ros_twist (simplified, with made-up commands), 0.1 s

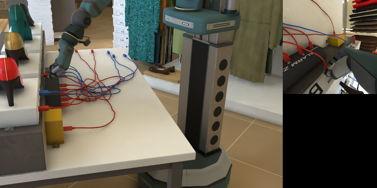R 808 98 157, 53 -51 -68, 35 86 -38, 2, tips 17 34 124, 16 58 126, 7 45 63. Base. Camera 1216 1303 628, -52 -75 -41, -83 56 2

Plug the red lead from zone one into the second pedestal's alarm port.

twist: {linear: {x: 0.000, y: 0.000, z: 0.000}, angular: {x: 0.00, y: 0.00, z: 0.00}}
gripper: {position: 0.000}
thumb: {thumb_x: 0.001, thumb_y: 0.019, thumb_z: 0.000}
index: {index_x: 0.003, index_y: -0.011, index_z: 0.000}
middle: {middle_x: 0.000, middle_y: 0.000, middle_z: 0.000}
cmd_vel: {linear: {x: 0.000, y: 0.000}, angular: {z: 0.00}}
